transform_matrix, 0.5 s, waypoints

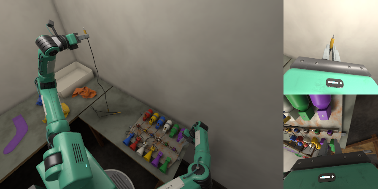R 671 -240 105, -49 21 -85, 13 -94 -31, 22. L 485 451 773, 97 14 -18, 21 -87 44, 10. Base. Camera 154 -285 1145, 48 44 -76, 69 -73 1
right matrix: 0.863 0.135 -0.487 0.671 0.267 -0.940 0.214 -0.240 -0.428 -0.315 -0.847 0.105; gripper: 0.022
left matrix: 0.093 0.209 0.973 0.485 0.462 -0.875 0.144 0.451 0.882 0.437 -0.178 0.773; gripper: 0.010
base: 0.000 0.000 0.000

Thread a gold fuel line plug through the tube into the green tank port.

right matrix: 0.863 0.135 -0.487 0.671 0.268 -0.939 0.215 -0.239 -0.428 -0.316 -0.847 0.105
left matrix: 0.092 0.209 0.973 0.485 0.462 -0.875 0.144 0.424 0.882 0.436 -0.178 0.733; gripper: 0.000
